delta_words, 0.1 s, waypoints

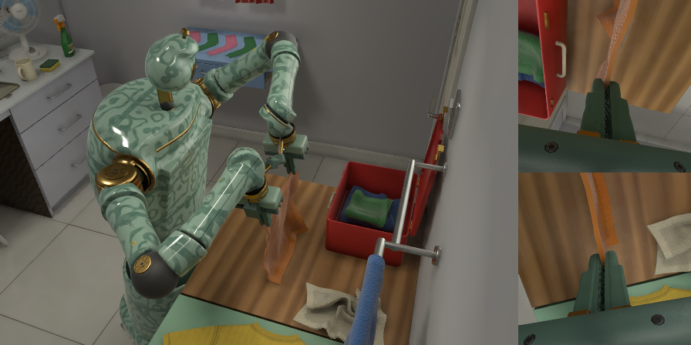R -15 805 843, 18 96 20, 93 -10 -37, 3. L 61 789 1030, 18 97 17, -91 10 40, 3. Base. Camera 1026, -2 61 79, 100 4 0

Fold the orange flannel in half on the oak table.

R left 26 down 20 away 10 tipaway 2 tipleft 4 close 3 L left 26 down 19 away 10 tipaway 1 tipleft 4 close 2 B500500500
